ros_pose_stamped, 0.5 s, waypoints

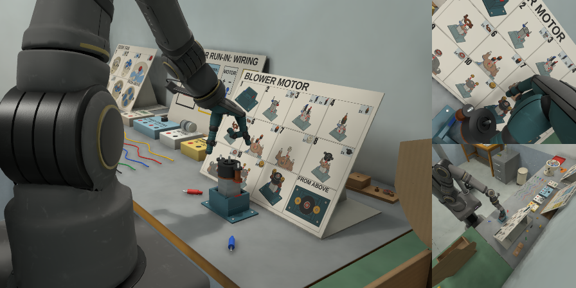R 451 232 147, 1 0 -100, 100 -7 1, 60, tips 13 -10 103, 13 89 104, 5 37 65. Base. Camera -48 -418 411, 55 77 -30, 81 -58 -1
pose: {position: {x: 0.4513, y: 0.2318, z: 0.1470}, orientation: {x: 0.730, y: 0.683, z: 0.002, w: 0.004}}
gripper: {position: 0.0601}
thumb: {thumb_x: 0.0127, thumb_y: -0.0099, thumb_z: 0.1034}
index: {index_x: 0.0132, index_y: 0.0888, index_z: 0.1037}
middle: {middle_x: 0.0047, middle_y: 0.0369, middle_z: 0.0648}
base: {forward: 0.0000, left: 0.0000, turn_left: 0.000}

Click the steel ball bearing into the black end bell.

pose: {position: {x: 0.4656, y: 0.2309, z: 0.1578}, orientation: {x: 0.718, y: 0.695, z: 0.033, w: -0.002}}
gripper: {position: 0.0406}
thumb: {thumb_x: 0.0129, thumb_y: 0.0062, thumb_z: 0.1047}
index: {index_x: 0.0127, index_y: 0.0779, index_z: 0.1058}
middle: {middle_x: 0.0047, middle_y: 0.0365, middle_z: 0.0627}
base: {forward: -0.0007, left: 0.0001, turn_left: 0.000}
